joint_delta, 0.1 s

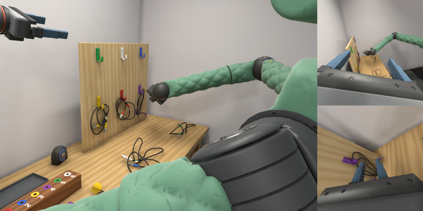R joints 102 50 -114 102 -157 78 147, 951 -398 197, 78 -51 -37, -61 -46 -65, 31. L joints 54 40 -8 110 -65 70 -40, 709 244 538, 18 -98 -7, -94 -15 -31, 110. Torso joints 583. Base. Camera -21 514 522, 69 -67 -27, -69 -72 5

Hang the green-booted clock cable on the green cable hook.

R511527495523586515441505 L499500500500500500499500 T501 B500500500
